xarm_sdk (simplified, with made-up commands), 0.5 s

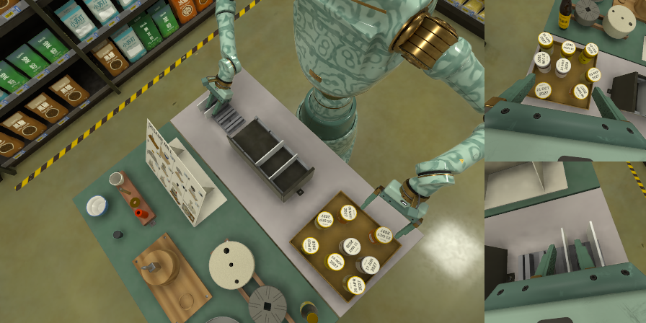R 469 -267 58, 66 1 -75, 1 -100 0, 36. L 359 488 237, 60 4 -80, 8 -100 1, 110. Base. Camera 656 395 1173, -11 -33 -94, -76 64 -13
right.set_servo_cartesian([468.8, -267.4, 57.9, -179.8, -41.6, 0.3])
right.set_gripper_position(277)
left.set_servo_cartesian([358.8, 488.5, 236.5, 179.5, -36.7, 5.1])
left.set_gripper_position(850)
base.move(0.0, 0.0, 0.0)

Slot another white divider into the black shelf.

right.set_servo_cartesian([470.3, -267.1, 54.7, -179.8, -41.6, 0.3])
right.set_gripper_position(0)
base.move(0.1, 0.0, 0.0)
